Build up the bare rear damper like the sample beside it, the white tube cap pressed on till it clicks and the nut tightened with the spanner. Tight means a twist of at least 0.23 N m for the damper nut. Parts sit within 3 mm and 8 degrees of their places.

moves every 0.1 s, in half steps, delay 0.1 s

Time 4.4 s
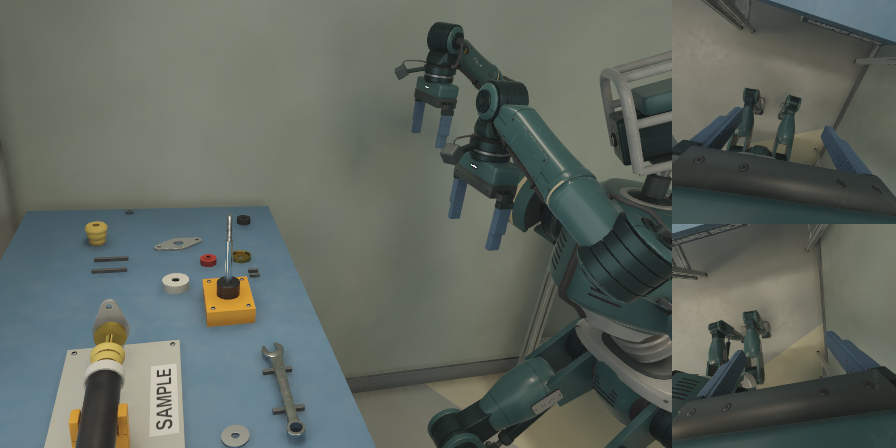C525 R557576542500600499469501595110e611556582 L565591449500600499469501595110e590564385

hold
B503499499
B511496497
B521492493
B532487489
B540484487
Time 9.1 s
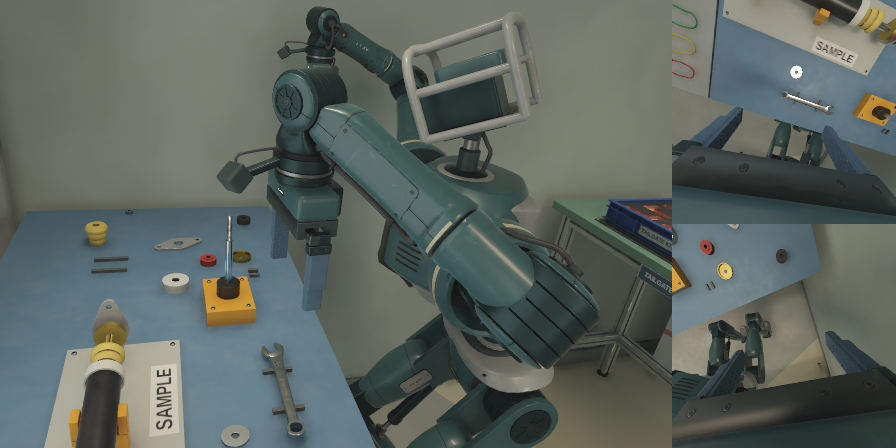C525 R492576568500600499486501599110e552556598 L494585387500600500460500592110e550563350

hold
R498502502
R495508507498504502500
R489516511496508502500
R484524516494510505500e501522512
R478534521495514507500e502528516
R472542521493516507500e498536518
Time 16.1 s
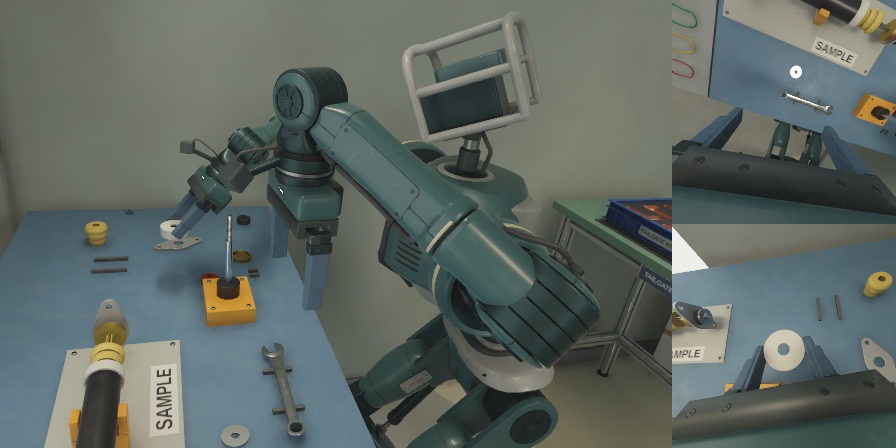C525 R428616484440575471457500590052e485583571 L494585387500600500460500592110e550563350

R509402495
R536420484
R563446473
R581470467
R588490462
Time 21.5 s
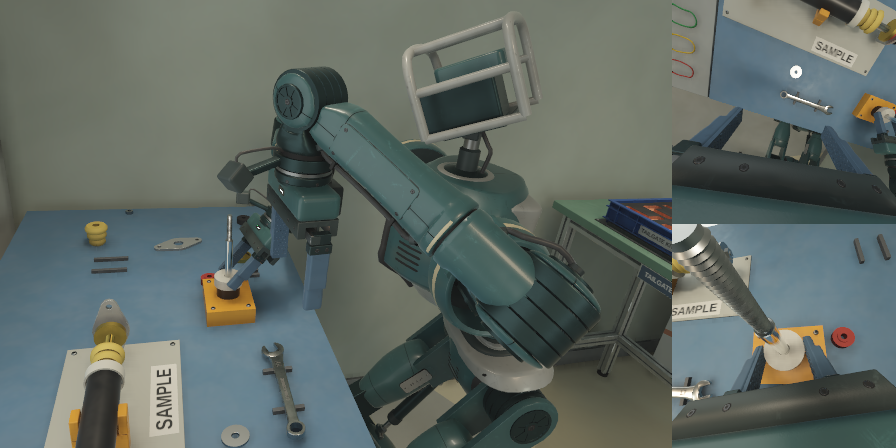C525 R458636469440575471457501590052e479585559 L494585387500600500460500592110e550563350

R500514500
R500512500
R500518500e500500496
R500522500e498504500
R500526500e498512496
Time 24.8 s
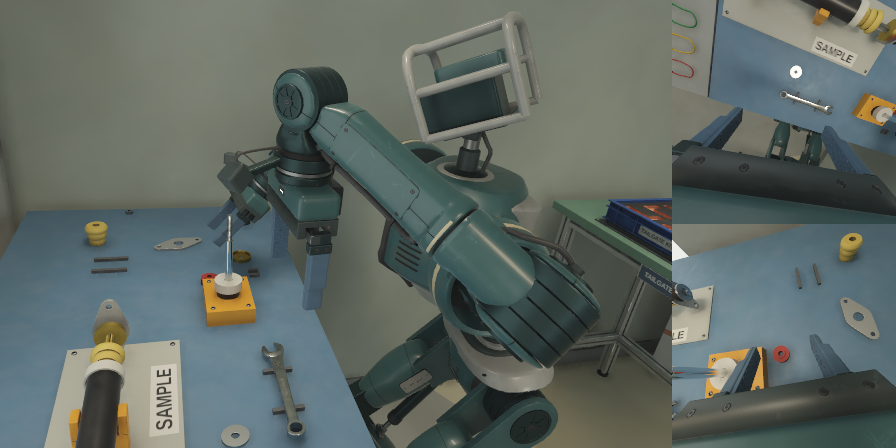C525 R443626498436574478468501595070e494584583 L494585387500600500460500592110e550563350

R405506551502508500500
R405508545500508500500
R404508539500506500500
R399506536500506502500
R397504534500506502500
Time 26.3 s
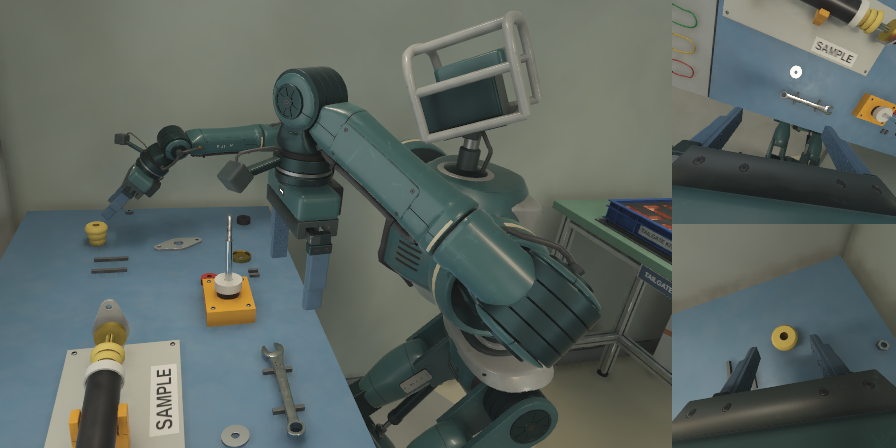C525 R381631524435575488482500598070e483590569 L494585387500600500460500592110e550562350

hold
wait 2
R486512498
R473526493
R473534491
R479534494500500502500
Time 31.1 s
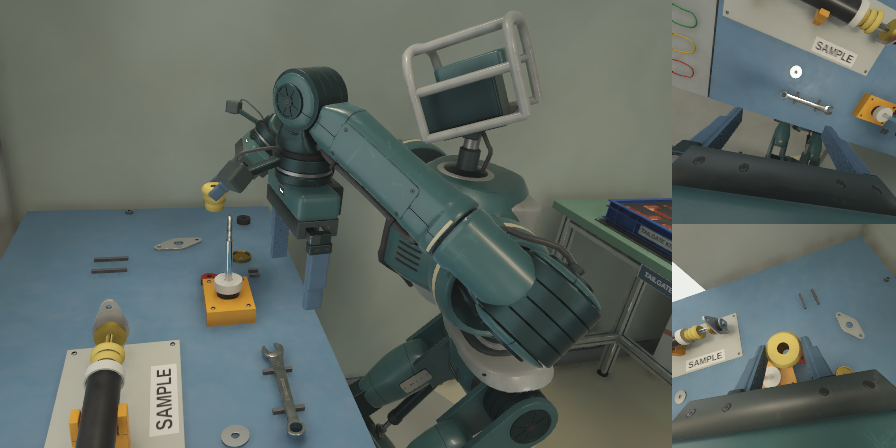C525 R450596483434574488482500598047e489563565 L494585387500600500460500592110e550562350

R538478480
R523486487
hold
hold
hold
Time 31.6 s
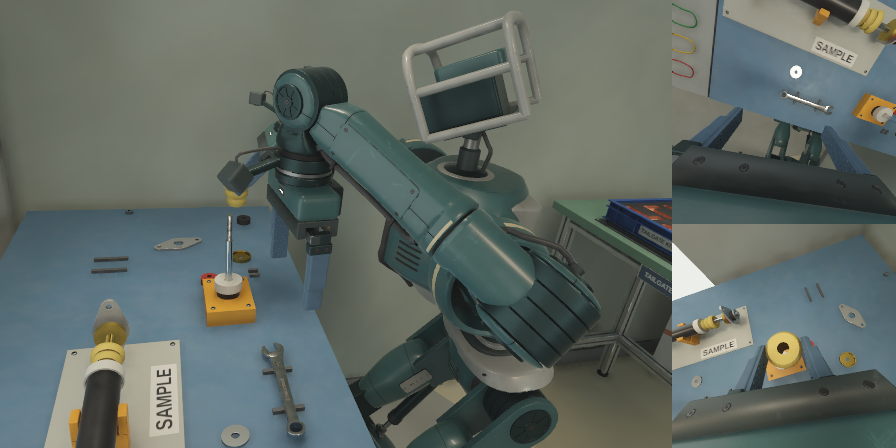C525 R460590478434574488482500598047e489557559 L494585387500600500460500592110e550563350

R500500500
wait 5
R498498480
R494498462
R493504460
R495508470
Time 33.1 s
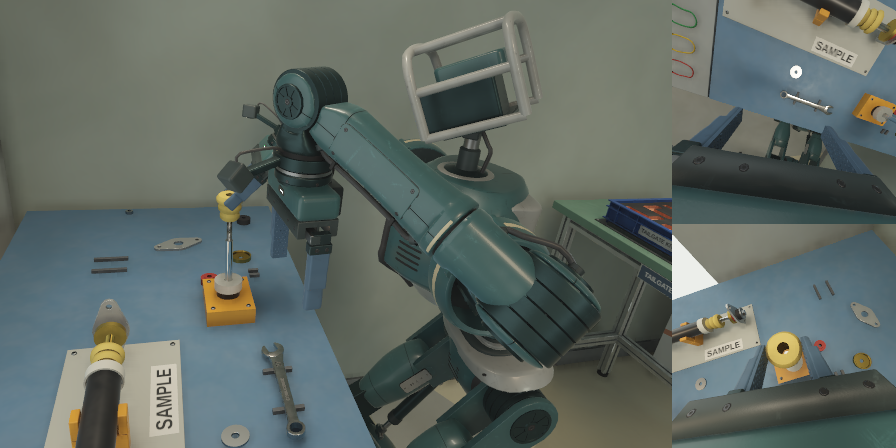C525 R458595469434574488482500598047e486558551 L494585387500600500460500592110e550562350

R500542502
R500536502
R500524500
R500512500
hold
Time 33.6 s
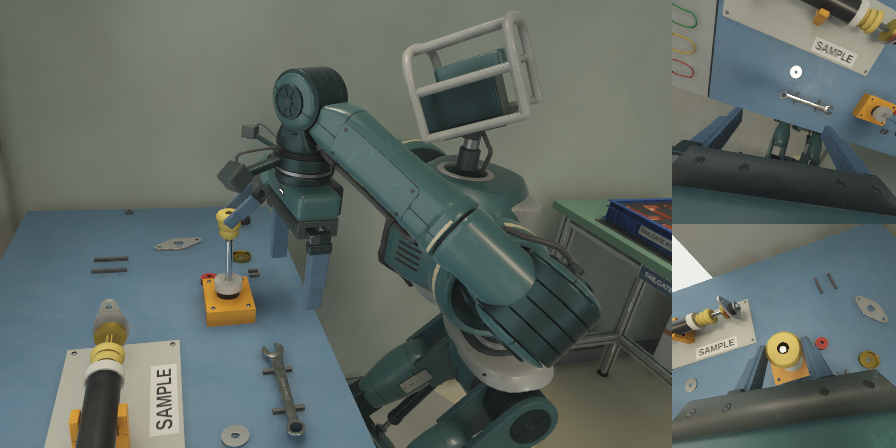C525 R458604469434574488482500598047e484561551 L494585387500600500460500592110e550562350

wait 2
R500500498
R500504498
R502508500
R502508500
R500506500
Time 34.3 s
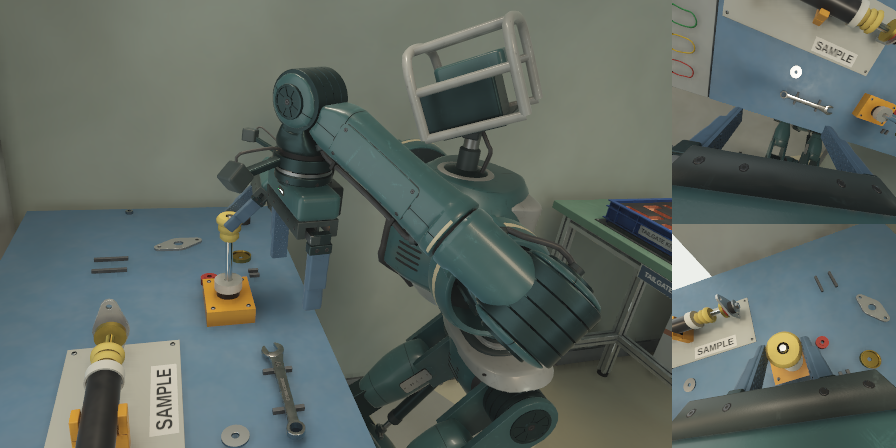C525 R458605469434574488482500598047e484562551 L494585387500600500460500592110e550563350

R500508500
R500506500
R500504500
hold
hold
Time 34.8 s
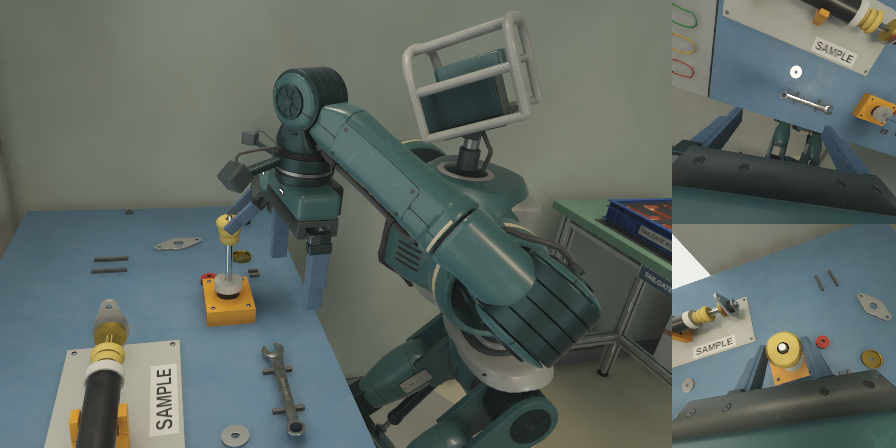C525 R458606469434574488482500598047e483563551 L494585387500600500460500592110e550562350

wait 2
R500518500500500502500
R500540500
R500552500e492516497
R500552500
R500552500
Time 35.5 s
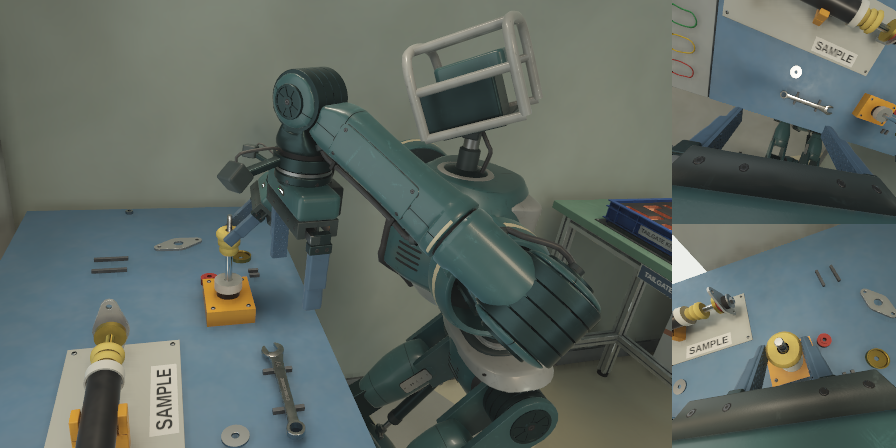C525 R458614469433574488482500598047e482565550 L494585387500600500460500592110e550563350

R500550500
R500540500
R500526500
R500518500
R500514500
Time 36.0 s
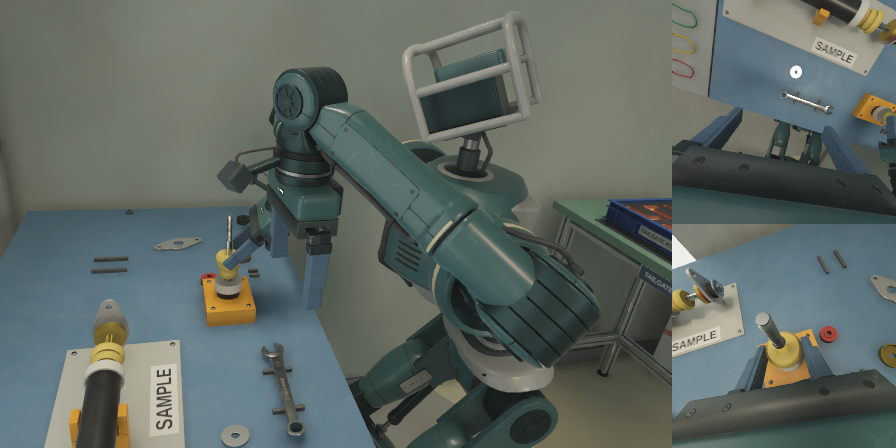C525 R458625469433574488482500598047e479570549 L494585387500600500460500592110e550563350

hold
hold
hold
R500502500500500500519
R500500500
hold
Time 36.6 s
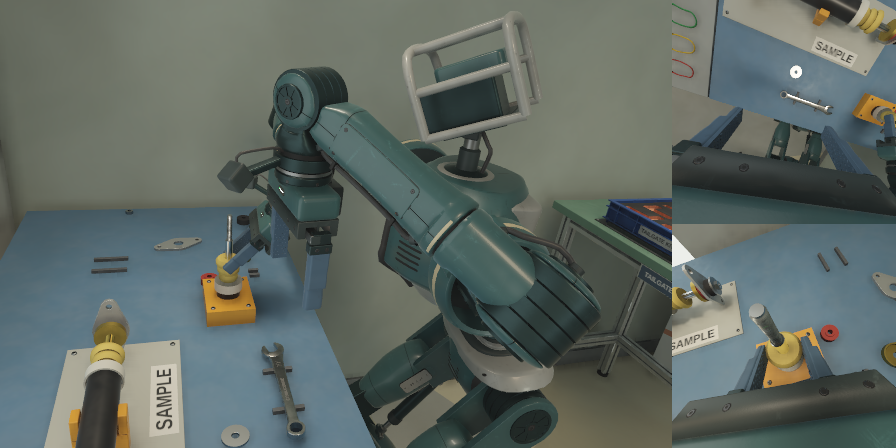C525 R458627469433573488482500598047e479571548 L494585387500600500460500592110e550563350

hold
R498498500500500502500
hold
R500500500
hold
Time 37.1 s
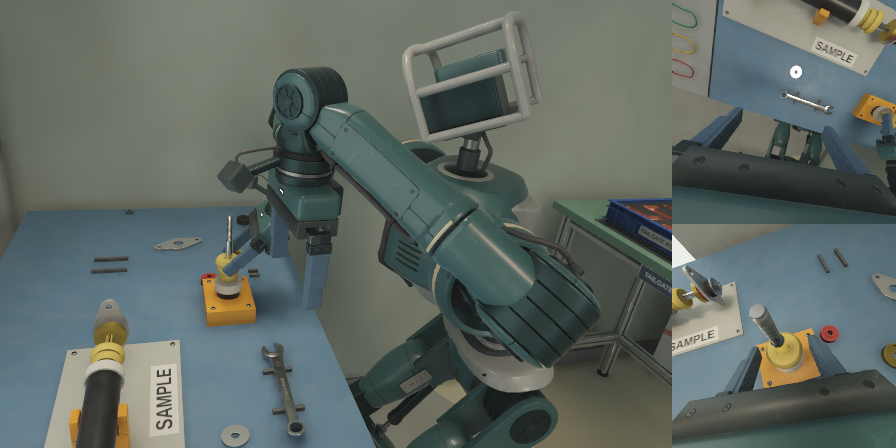C525 R458627469432573488482500598066e479571548 L494585387500600500460500592110e550563350

hold
R514484502
R531468507
R544454511500498498500
R548450517500500496500
R536468532501500490500
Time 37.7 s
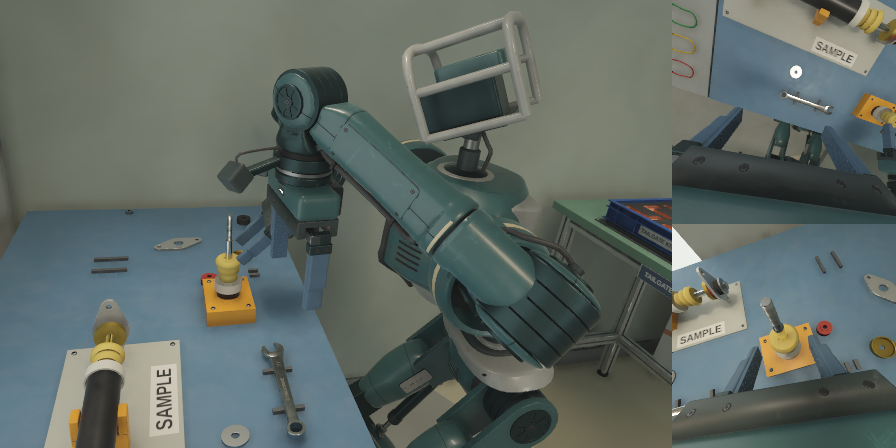C525 R465619471433573487481500598066e481567549 L494585387500600500460500592110e550563350

R518494548504500479500
R495522565507500471500
R482540574506500467500
R477546577506500465500
R477546577506500465500
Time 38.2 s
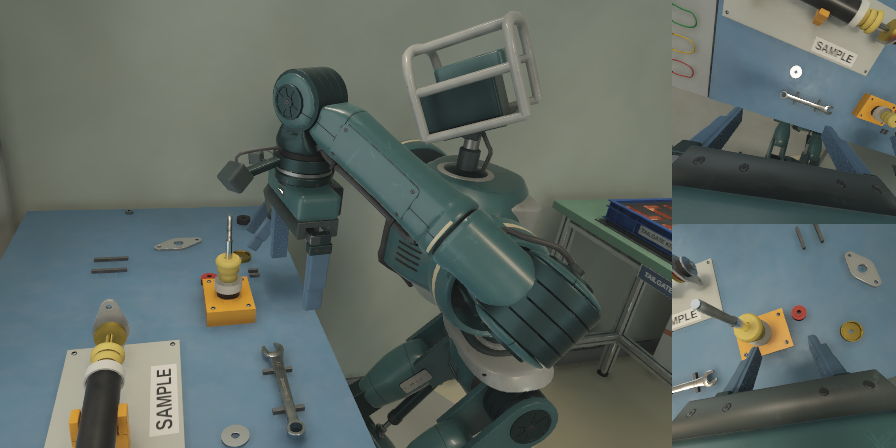C525 R466622487452587490481501598066e486570565 L494585387500600500460500592110e550563350

R477544579508500467500
R479542579508500467500e530526551
R477542579508500465500
R476540575506500467500
R480538569507502469500
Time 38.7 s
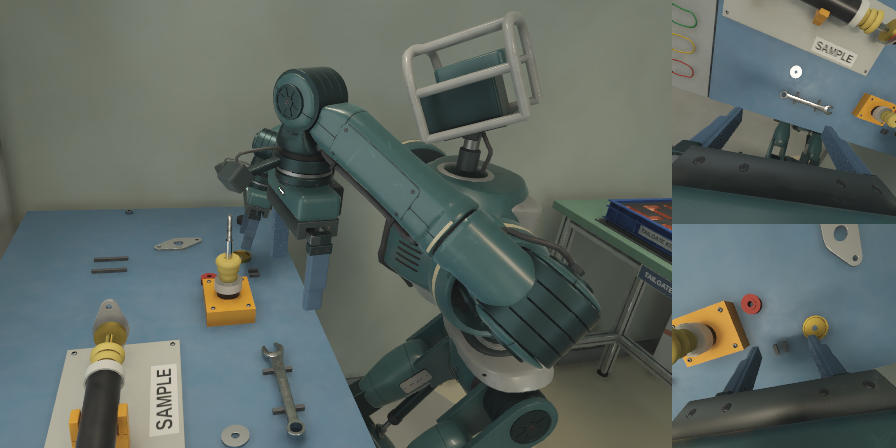C525 R460634509482598496481501598066e494580582 L494585387500600500460500592110e550563350

R485532560507502475500
R489522542504500483500
R493512523503500490500
R497506510
hold
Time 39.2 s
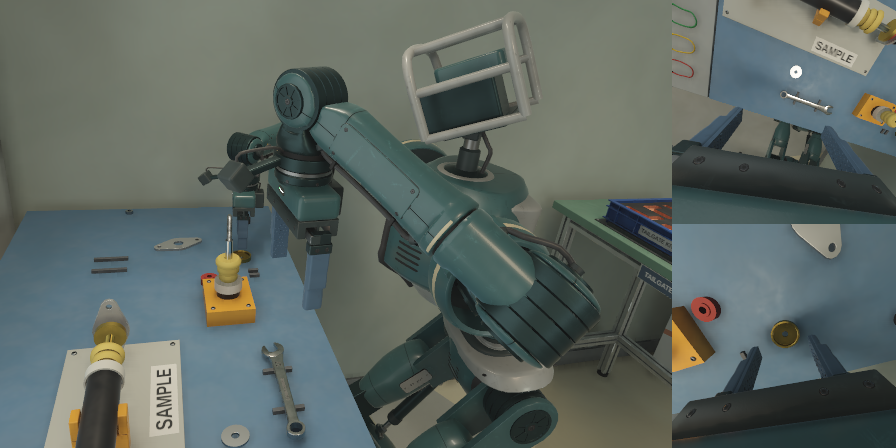C525 R457640520500600499481501598066e496585586 L494585387500600500460500592110e550563350

hold
hold
hold
R498516500
R498534500
R500544500
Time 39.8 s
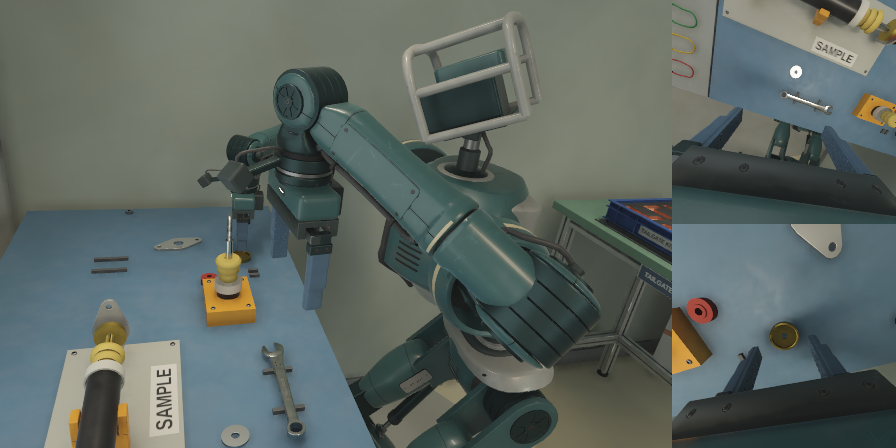C525 R457643521500600500481500598066e496586586 L494585387500600500460500592110e550563350

R500540500
R500530500
R500520500
R500510500
hold
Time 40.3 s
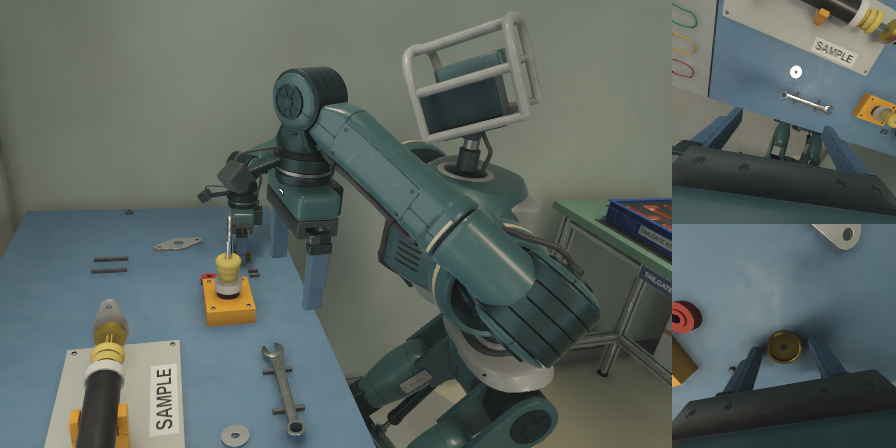C525 R457651521500600500481500598066e496589586 L494585387500600500460500592110e550563350

hold
R500500500500500500460
R500500500500500500460
R500500500500500500460
R500500500500500500460
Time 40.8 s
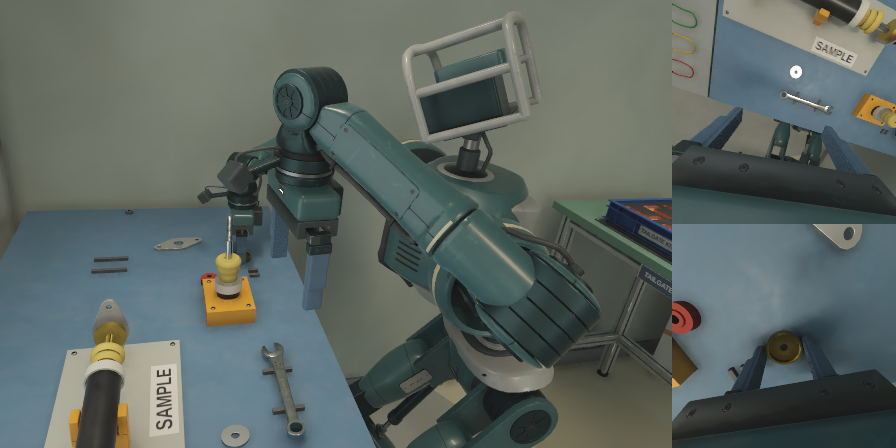C525 R457651521500600500481500598048e496589586 L494585387500600500460500592110e550563350

R500500500500500500490
R500500500500500500490
R500500500502500500490
hold
hold
hold
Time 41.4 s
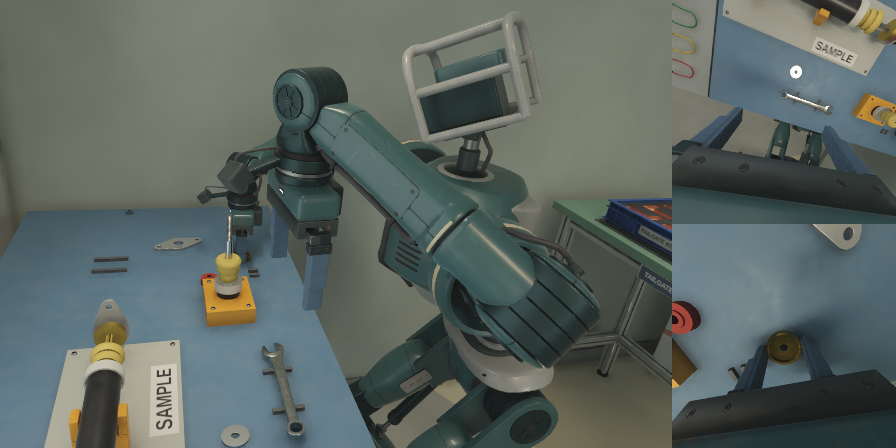C525 R457651521500600500481500598047e495589585 L494585387500600500460500592110e550563350

hold
R500478498
R501456490e497478494
R499438470e488466481
R497430454
R495426440500500500500
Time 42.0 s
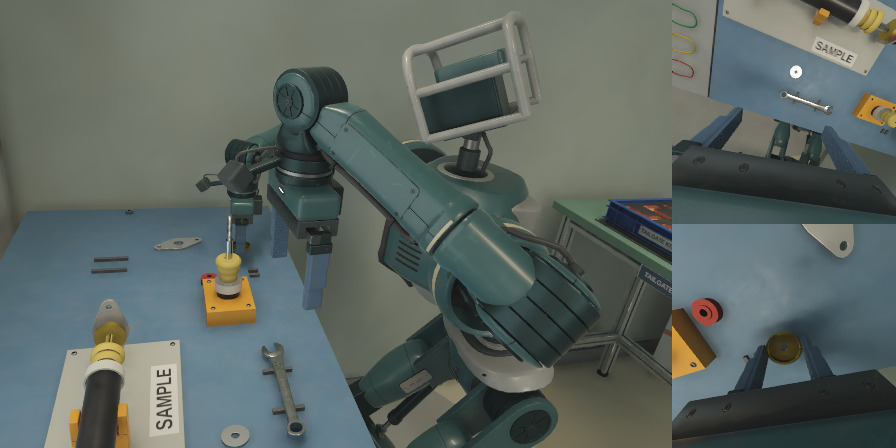C525 R457641516500600500481500598047e494585583 L494585387500600500460500592110e550563350

R496424430
R496424428
R496426430
R496424428
R496424428e484452431
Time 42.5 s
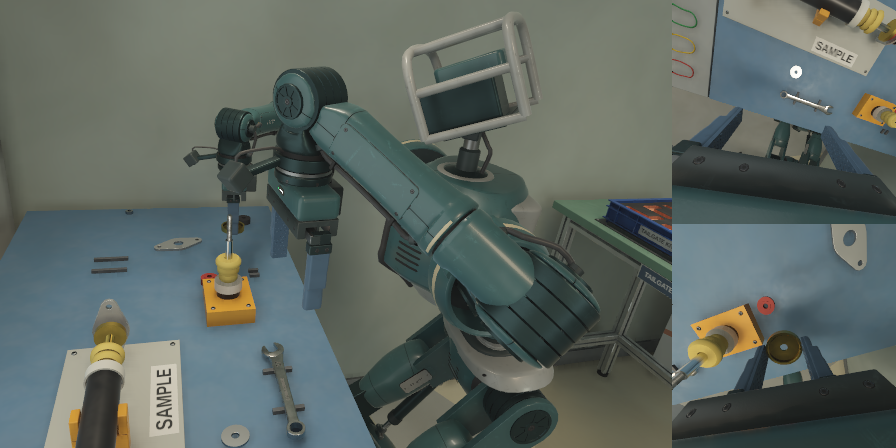C525 R455621498500600500481500598047e486575568 L494585387500600500460500592110e550563350

R496424426
R496426430498500502500
R495434438
R496446448
R498464464
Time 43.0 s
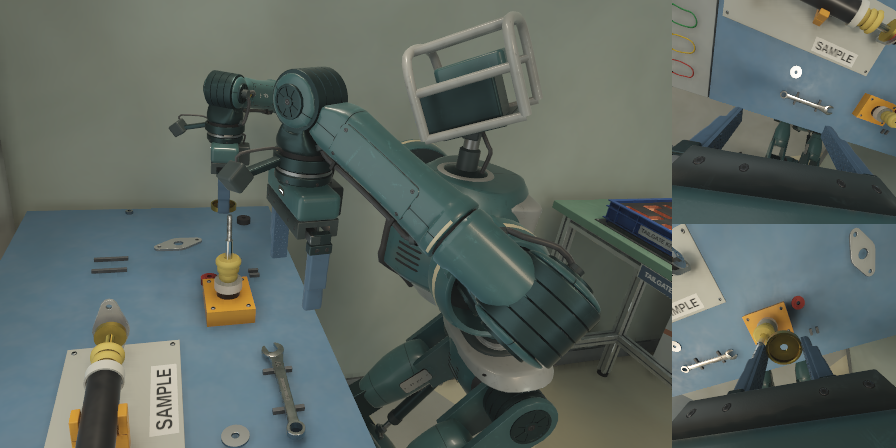C525 R454601479500600499481501598047e482564549 L494585387500600500460500592110e550563350

R499478478
R499490492
hold
R500500500
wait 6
R515506486
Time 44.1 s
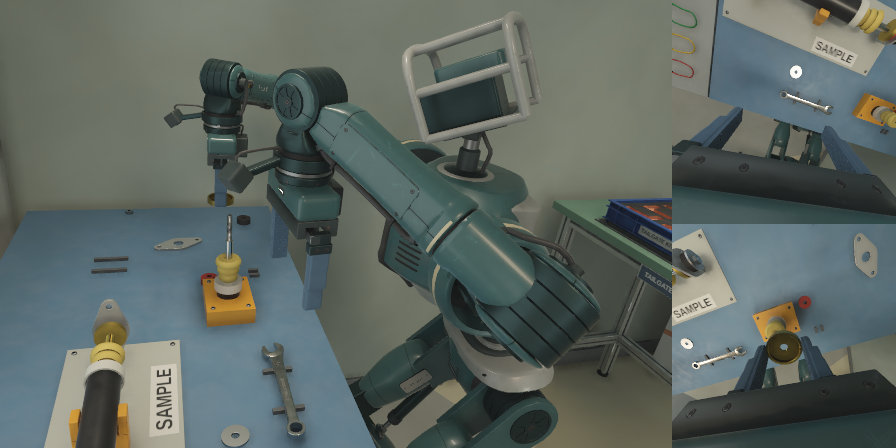C525 R454597475500600499481501598047e482562543 L494585387500600500460500592110e550563350

R527510473500500498500
R527510473
R518506482
R509504491
hold
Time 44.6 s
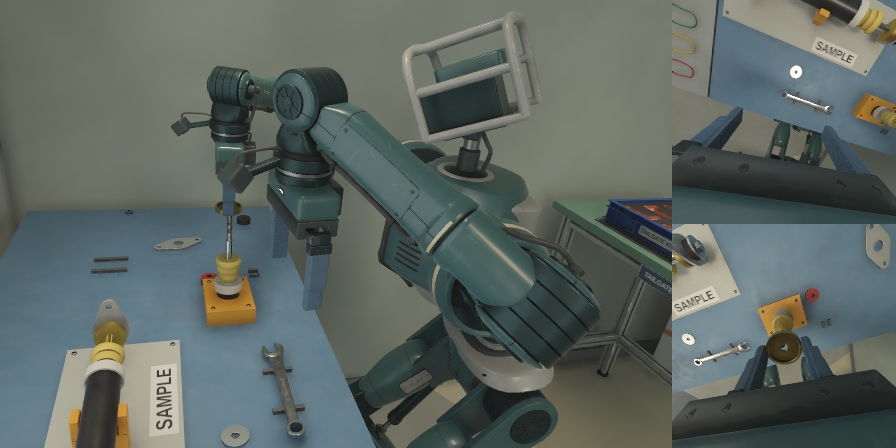C525 R459599470501600499481501598047e482562540 L494585387500600500460500592110e550563350

hold
hold
R500502500
R500506500
R500508500
R500510500
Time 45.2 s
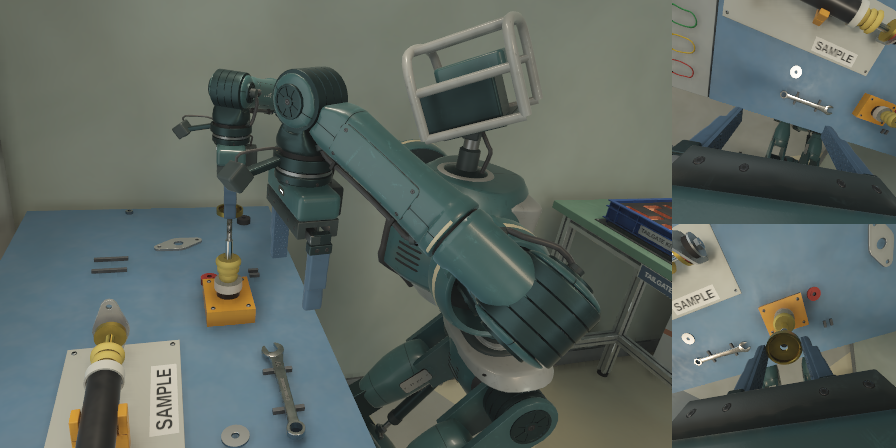C525 R459600470501600499481501598047e481562540 L494585387500600500460500592110e550563350

R500510500
R500512500
R500512500
R500512500
R500510500500500498500
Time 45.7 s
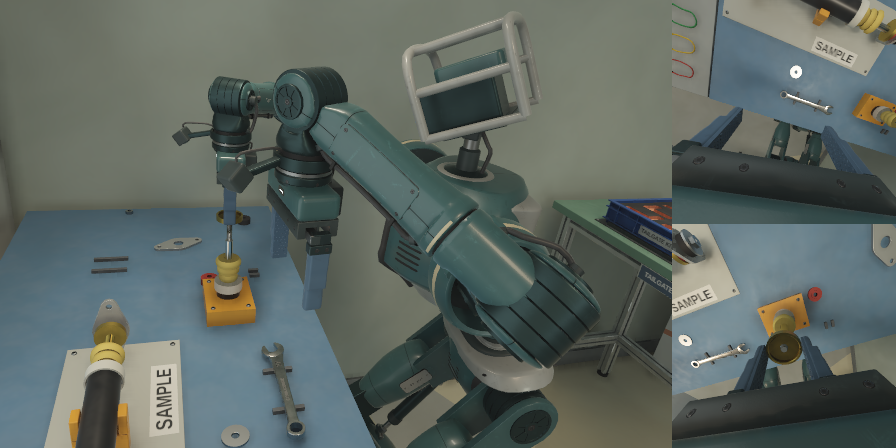C525 R459603470501600499481501598047e481563541 L494585387500600500460500592110e550563350

R500510500
R500510500
R500510500
R500510500
R500512500
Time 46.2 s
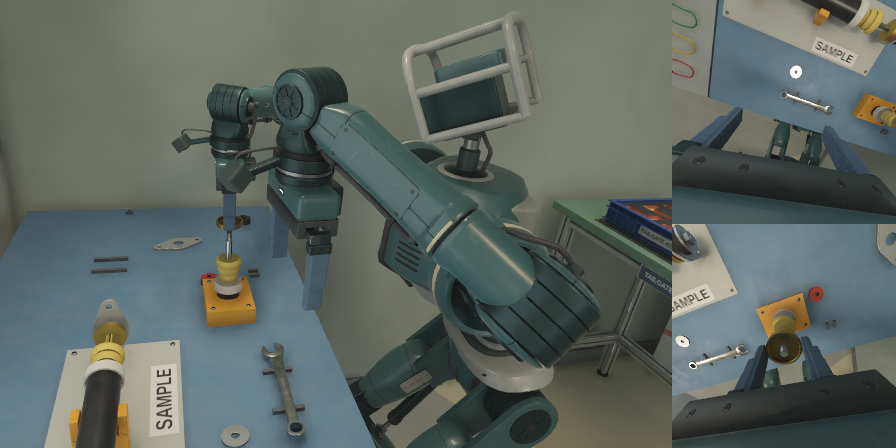C525 R459606469501600499481501598047e480565541 L494585387500600500460500592110e550563350

R500512500
R500512500
R500510502
R500510502
R500510500
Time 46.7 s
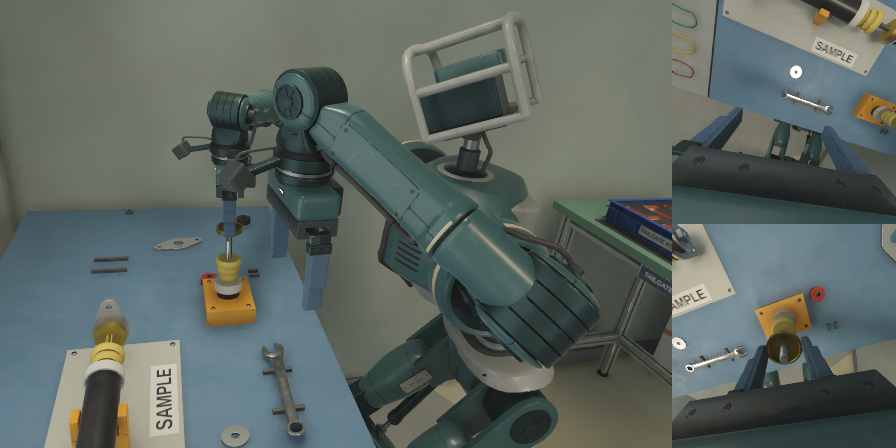C525 R459609470501600499481501598047e480566542 L494585387500600500460500592110e550563350

R500512498
R500512500e500498498
R502510500
R502508500
R500512500
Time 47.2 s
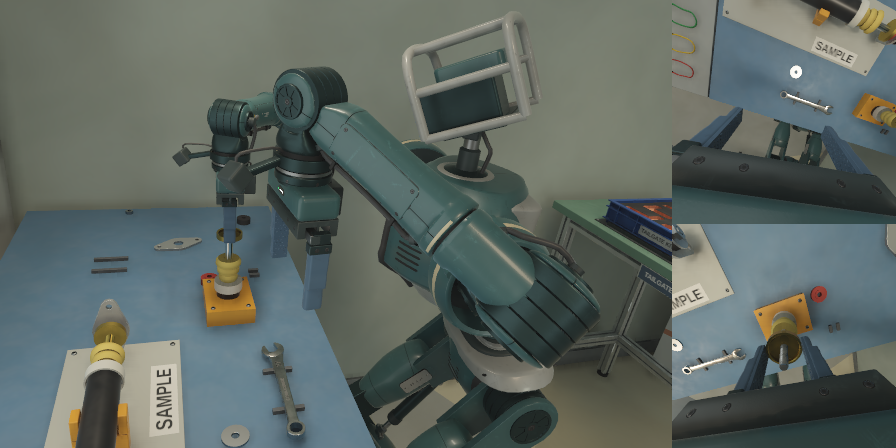C525 R459612469501600499481501598047e480567542 L494585387500600500460500592110e550563350

hold
R500504500
hold
hold
R500502500500500500518
hold
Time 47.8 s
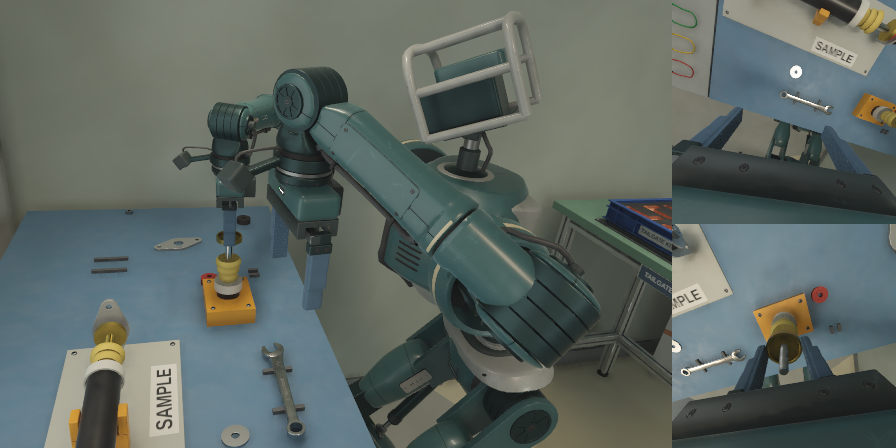C525 R459614469501600499481501598047e479568542 L494585387500600500460500592110e550563350

hold
hold
hold
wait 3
R500476500
R500452500
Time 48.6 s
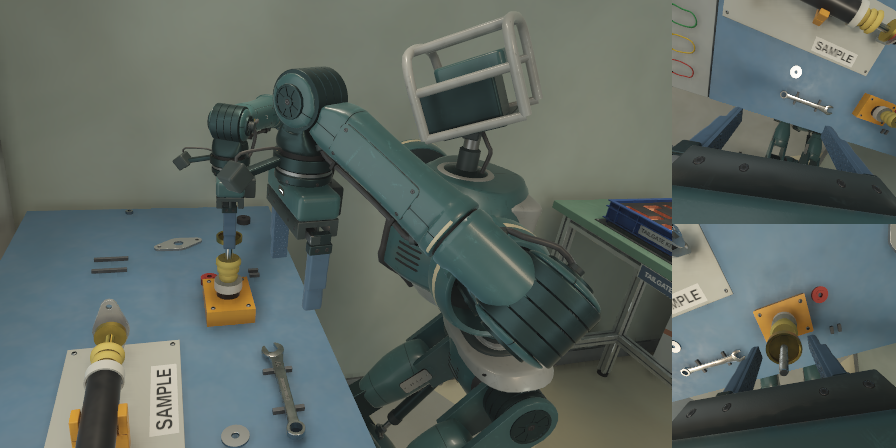C525 R459614469501600499481501598065e479568542 L494585387500600500460500592110e550563350

R500432500
R497426506500500500489
R484446536502500500500
R471480564502500502500
R464522575e505514558
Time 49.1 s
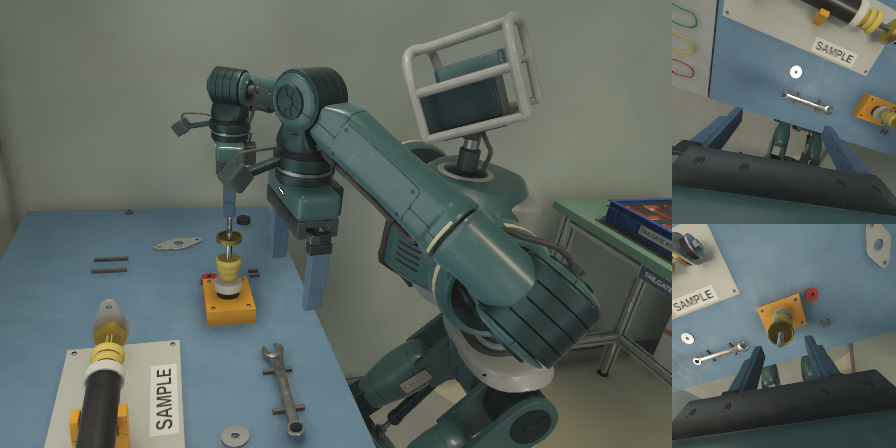C525 R458599473501600499481501598054e482562542 L494585387500600500460500592110e550563350

R466554572e503526562
R471572564
R473578561
R473578560
R473578560
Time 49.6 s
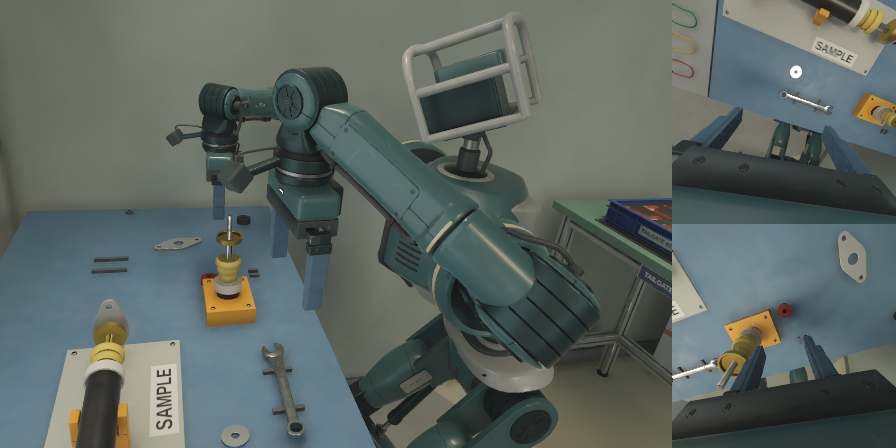C525 R449612492500600500481500598054e483570558 L494585387500600500460500592110e550563350

R472578558
R472578558
R476568551
R481556542
R487538528
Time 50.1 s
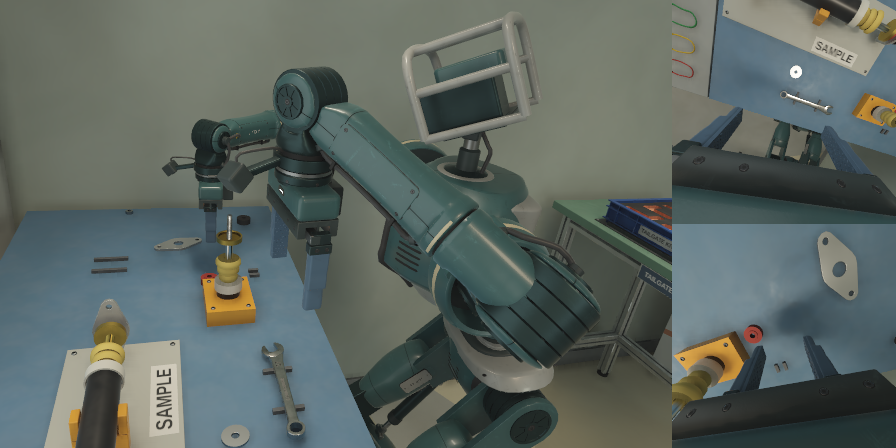C525 R442633507500600500481500598054e485581570 L494585387500600500460500592110e550563350

R492522517
R497508508e502498504
R498502502e502492502
hold
hold
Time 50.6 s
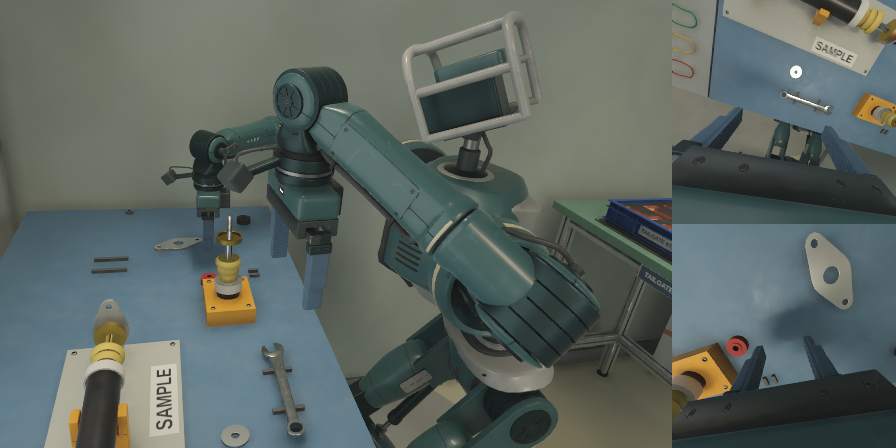C525 R440639512500600500481500598054e486583572 L494585387500600500460500592110e550563350

hold
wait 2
R501500494500516500500
R503500488500530500500
R504500485500534500500
R504498485500536500500
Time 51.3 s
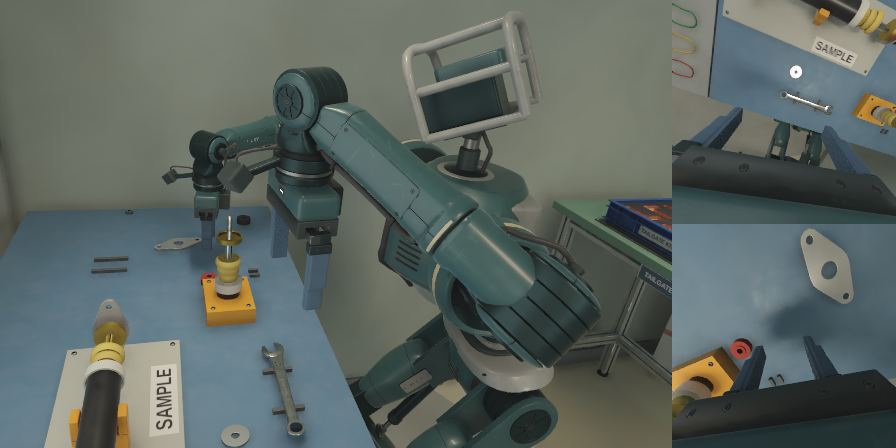C525 R441639510500600500493500600054e485583571 L494585387500600500460500592110e550562350

R504498485500536500500
R504500483500536500500
R504500483500536500500
R502500486500536500500
R502500486500536500500
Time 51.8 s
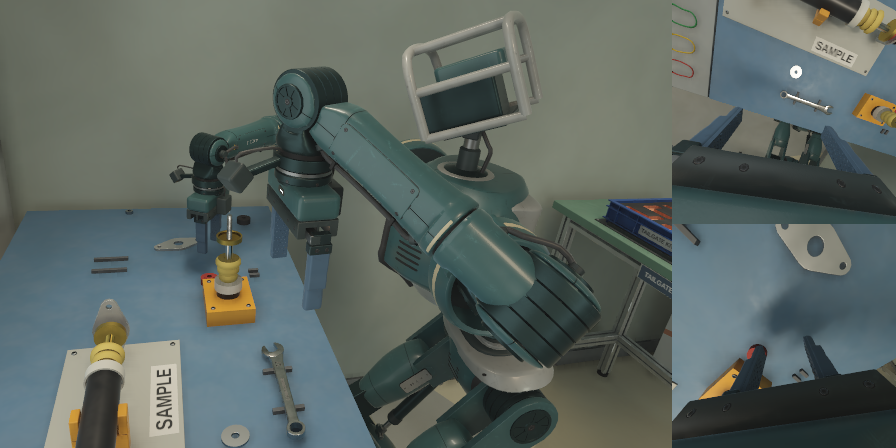C525 R442639506500600500526500596054e484582569 L494585387500600500460500592110e550562350

R504500485500536500500
R504500485500534502500
R504500485498534502500
R504500483498536500500
R504500483500536500500e496488486
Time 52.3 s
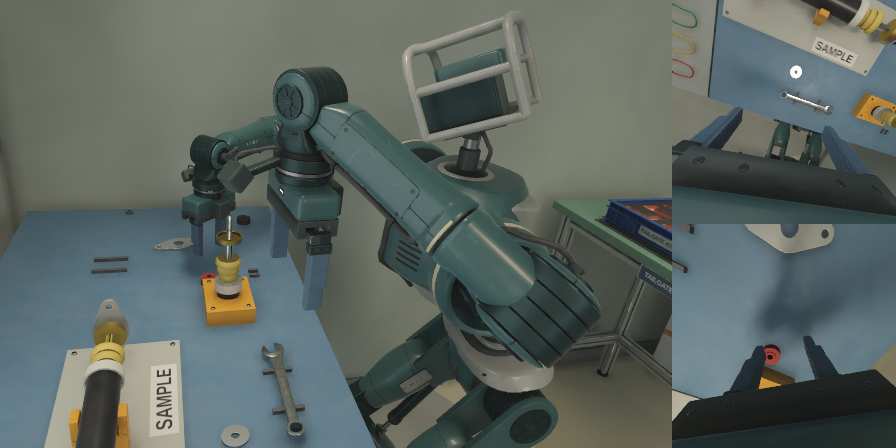C525 R443639502500600500557500582054e483582566 L494585387500600500460500592110e550562350

R502500486500536500500
R502498486500536500500
R504498485500534500500
R504500485500534500500
R504500483500536500500
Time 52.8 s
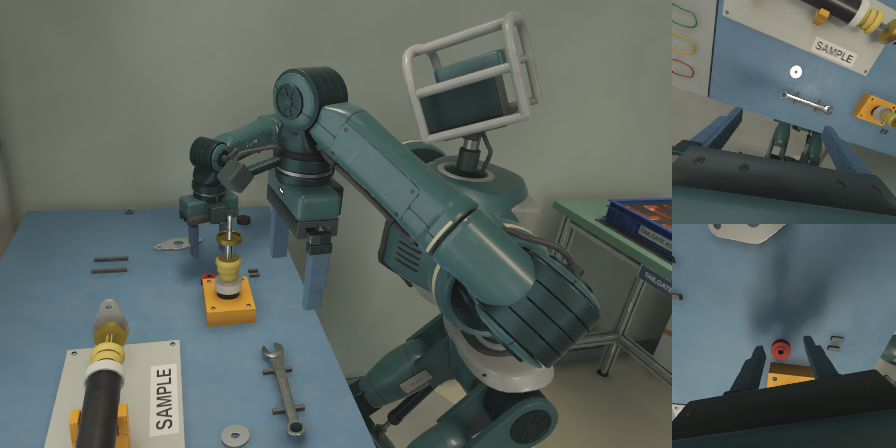C525 R444638498500600500581500559054e482580563 L494585387500600500460500592110e550563350

R502500486500536500500
R502498486500536500500
R504500485498536500500
R504500483498536500500
R504500485500534500500
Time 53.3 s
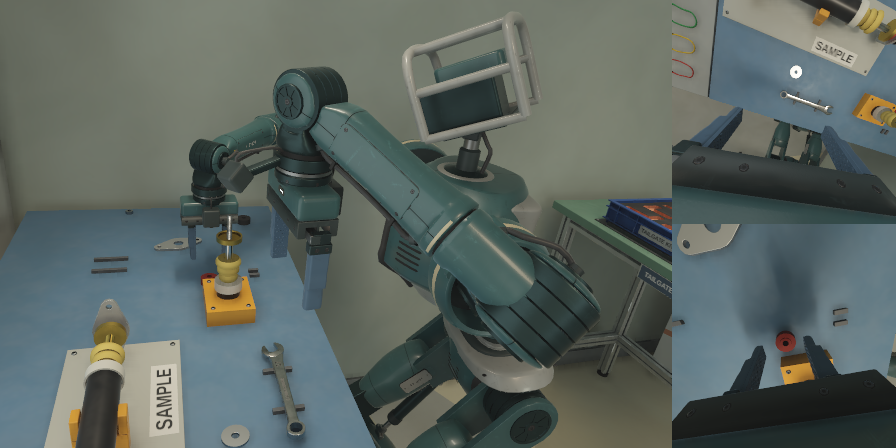C525 R444638494500600500596500528054e481579560 L494585387500600500460500592110e550563350

R503500488500528500500
R503500490500522500500
R502500496500512500500
hold
R500498500
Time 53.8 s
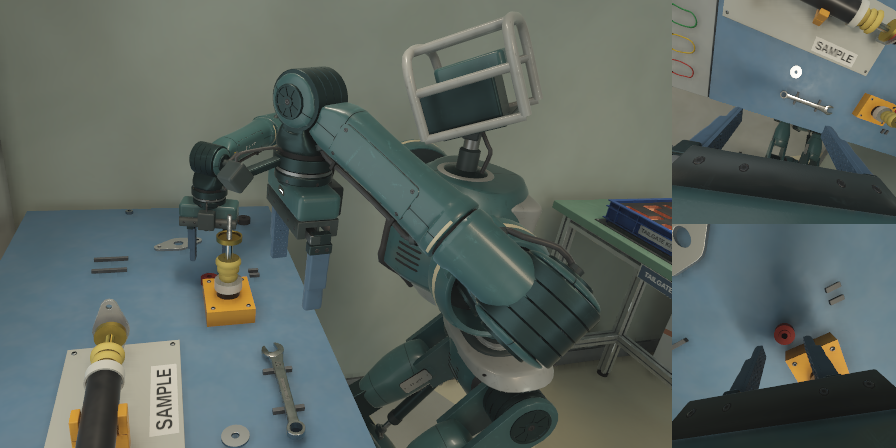C525 R445638491500600500600500505054e480579558 L494585387500600500460500592110e550563350

hold
hold
hold
R502522500
R502542498
